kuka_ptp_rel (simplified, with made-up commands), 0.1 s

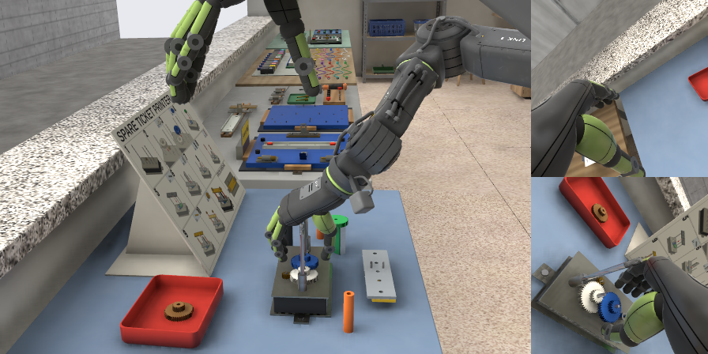R joints 97 52 -117 114 42 -70 76, 500 -274 68, -1 -26 -97, 100 -6 0, 54, tips 15 12 124, 21 81 126, 4 81 125, -12 82 122, -28 83 110. L joints 111 21 -73 80 -107 98 -124, 551 66 410, 0 0 -100, -100 0 0, 96, tips 15 12 123, 21 -106 124, 4 -106 125, -13 -107 122, -28 -104 102. Torso joints 418. Base. Camera 503 619 513, 6 -94 -33, -100 -5 -3

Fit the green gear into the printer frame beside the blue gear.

R: PTP_REL {A1 2.03, A2 0.67, A3 1.37, A4 0.72, A5 2.65, A6 -1.41, A7 -2.05}
R: GRIP(53.5)
